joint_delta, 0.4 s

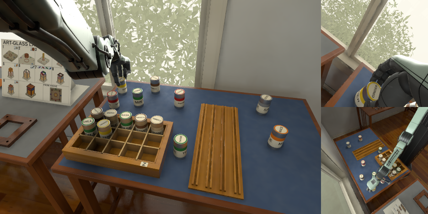R joints -32 40 40 -15 -46 25, 721 378 85, 0 0 -100, 97 24 0, 43, tips 20 24 148, 31 86 150, 8 86 150, -14 48 77. Torso joints 779. Base. Camera -22 -220 622, 71 35 -61, 43 -90 -3

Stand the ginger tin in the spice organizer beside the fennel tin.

R500482573510446485485t500510499i499496499m500494498r500501495 B500500500
